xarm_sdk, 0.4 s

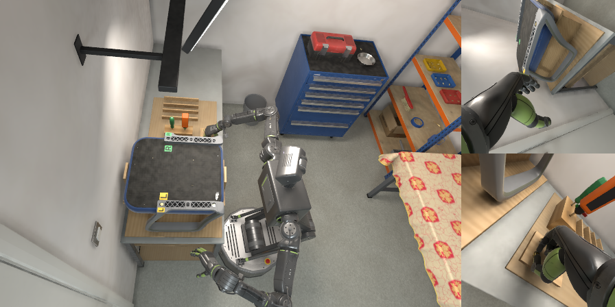R 307 -587 774, 0 -2 -100, 100 -5 0, 0, tips 18 34 106, 19 55 108, 7 43 69, -10 40 62, -21 40 55. L 487 303 1105, 58 0 -81, 2 100 1, 73, tips 15 -3 125, 21 -91 126, 4 -91 125, -13 -91 122, -27 -92 108. Base. Camera 567 560 2486, -19 -50 -84, -98 15 13
right.set_servo_cartesian([306.6, -586.9, 774.5, 179.7, 0.9, 87.2])
right.set_gripper_position(0)
right.move_thumb(17.6, 34.4, 106.1)
right.move_index(18.6, 55.2, 107.9)
right.move_middle(6.7, 43.3, 68.9)
right.move_ring(-10.0, 40.3, 61.6)
right.move_little(-21.0, 39.5, 55.4)
left.set_servo_cartesian([487.2, 303.2, 1104.9, 179.0, 35.6, 178.3])
left.set_gripper_position(648)
left.move_thumb(14.6, -2.6, 124.5)
left.move_index(21.3, -90.9, 125.5)
left.move_middle(3.9, -90.7, 125.5)
left.move_ring(-12.6, -91.3, 121.5)
left.move_little(-27.3, -92.3, 108.1)
base.move(0.0, 0.0, 0.0)

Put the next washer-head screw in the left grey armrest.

right.set_servo_cartesian([306.9, -586.8, 789.9, 179.7, 0.9, 87.2])
right.move_thumb(17.8, 36.8, 104.6)
right.move_index(18.8, 52.2, 106.6)
right.move_middle(6.7, 43.2, 68.7)
right.move_ring(-10.1, 40.9, 61.1)
right.move_little(-20.4, 39.4, 55.1)
left.set_servo_cartesian([487.1, 303.0, 1104.9, 179.1, 35.6, 178.4])
left.set_gripper_position(646)
left.move_thumb(14.6, -1.8, 124.7)
left.move_index(21.4, -90.9, 125.5)
left.move_middle(3.9, -90.9, 125.5)
left.move_ring(-12.6, -90.7, 121.4)
left.move_little(-27.3, -92.1, 107.9)
base.move(0.0, 0.1, 0.0)
